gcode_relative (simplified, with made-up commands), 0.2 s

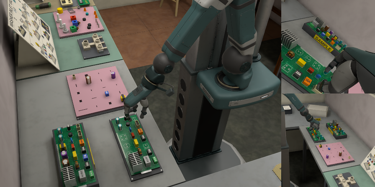R 102 -432 87, 5 0 -100, -1 -100 0, 18, tips 15 24 124, 15 70 126, 6 43 72. Base. Camera 845 -663 909, -70 24 -67, 32 95 0

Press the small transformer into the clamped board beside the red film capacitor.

G91 G1 X0.0 Y0.0 Z0.0 A0.0 B0.0 C0.0 S18.0
